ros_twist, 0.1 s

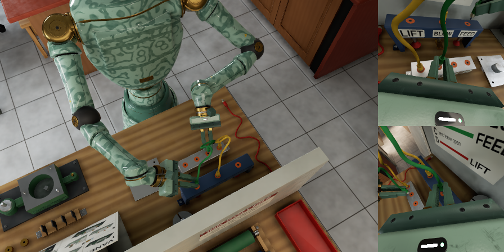R 660 27 146, 28 80 -53, 94 -33 0, 12. L 530 131 83, 83 -17 -53, -21 -98 0, 12. Base. Camera 961 -78 1185, -44 14 -89, 34 94 -2

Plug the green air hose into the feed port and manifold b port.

right_twist: {linear: {x: -0.001, y: 0.002, z: -0.042}, angular: {x: 0.00, y: 0.00, z: 0.00}}
right_gripper: {position: 0.000}
left_twist: {linear: {x: -0.001, y: 0.002, z: -0.051}, angular: {x: 0.00, y: 0.00, z: 0.00}}
left_gripper: {position: 0.000}
cmd_vel: {linear: {x: 0.000, y: 0.000}, angular: {z: 0.00}}
